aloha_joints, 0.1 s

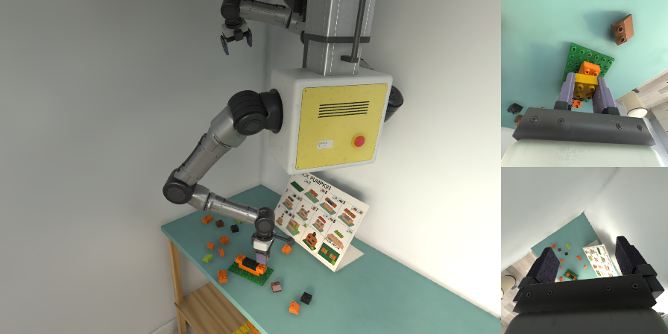R joints 125 -12 -94 55 93 -104 60, 548 118 806, 45 -27 -85, -2 -95 30, 94. L joints 29 36 -121 116 9 -72 -17, 70 150 87, 0 0 -100, -77 64 0, 31. Torso joints 597. Base. Camera -818 513 947, 85 -29 -44, -31 -95 2
[0.504, 0.623, -2.118, 2.032, 0.152, -1.263, -0.304, 0.33, 2.187, -0.217, -1.648, 0.966, 1.622, -1.811, 1.040, 1.00, 0.597, 0.000, 0.000, 0.000]

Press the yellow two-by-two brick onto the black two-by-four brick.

[0.608, 0.696, -2.172, 2.054, 0.186, -1.179, -0.461, 0.00, 2.187, -0.214, -1.647, 0.971, 1.623, -1.813, 1.042, 1.00, 0.597, 0.000, 0.000, 0.000]
